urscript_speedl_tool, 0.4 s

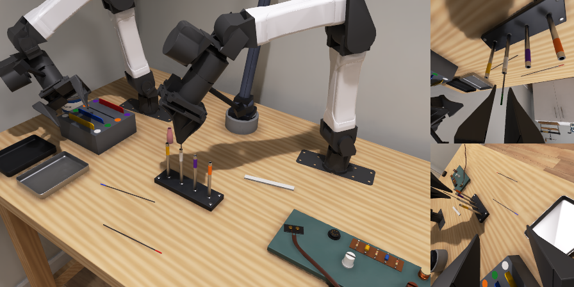R -322 446 741, 61 58 -54, -79 43 -43, 74. L -58 447 662, -56 82 -11, 21 1 -98, 20. Camera 596, 2 57 82, 100 -4 0

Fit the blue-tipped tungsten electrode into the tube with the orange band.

speedl(in_tool([0.002, 0.003, 0.051, 0.02, -0.22, -0.29]), a=5) # right
rq_move(74) # right
speedl(in_tool([0.000, 0.001, -0.042, 0.00, 0.01, 0.00]), a=5) # left
rq_move(153) # left
